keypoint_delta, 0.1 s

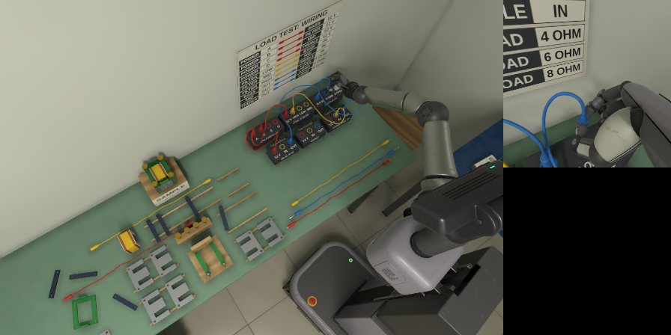R 332 1215 902, -67 72 21, 32 3 95, 2, tips 14 29 90, 17 47 92, 5 38 52, -9 37 47. Base. Camera 1329, 1 92 40, 100 -1 0

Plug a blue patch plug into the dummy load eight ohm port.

R500506501501500503499500494t501508496i501492495m500500500r500500500
